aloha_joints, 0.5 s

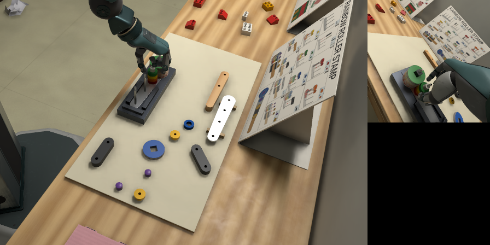R joints 15 74 121 -52 0, 445 -86 81, 0 0 -100, 97 -26 0, 24, tips 15 20 125, 15 73 125, 6 43 74. Torso joints 858. Base. Camera 289 -805 763, 22 59 -78, 97 -24 10
[0.259, 1.286, 2.118, -0.909, 0.001, 0.25, 0.015, 0.020, 0.125, 0.015, 0.073, 0.125, 0.006, 0.043, 0.074, 0.858, 0.000, 0.000, 0.000]

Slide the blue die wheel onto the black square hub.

[0.276, 1.160, 2.216, -0.878, 0.013, 0.31, 0.015, 0.014, 0.125, 0.015, 0.079, 0.125, 0.007, 0.044, 0.074, 0.858, 0.000, 0.000, 0.000]
